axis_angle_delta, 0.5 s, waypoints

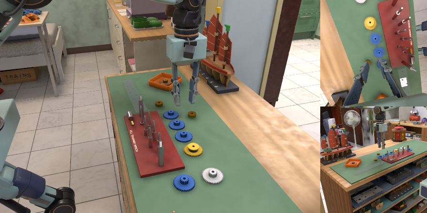R 616 -44 93, 0 0 -100, -100 0 0, 34. Base. Camera 378 -682 465, 21 83 -51, 97 -26 -2

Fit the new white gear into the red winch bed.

position: -1.3 -20.0 -0.2; rotation: -0.89 0.33 -0.31 0.3
base: 0.0 0.0 0.0
